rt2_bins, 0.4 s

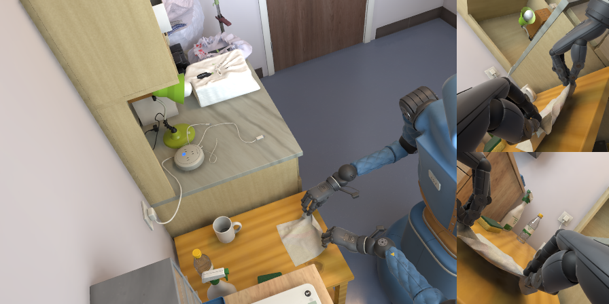R 549 -250 559, 58 10 -81, 80 15 58, 0, tips 15 41 124, 24 51 125, 6 53 125, -13 48 121. L 536 -103 565, 42 -38 -82, -62 55 -57, 0, tips 16 -48 120, 24 -55 125, 6 -52 123, -13 -49 121. Camera 857 520 1914, -5 -67 -74, -94 28 -19

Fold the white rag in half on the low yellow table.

0 96 128 113 127 129 127 255 128 128 128 128 128 128 128 128 128 128 128 128 97 128 110 129 128 110 255 128 128 128 128 128 128 128 128 128 128 128 128
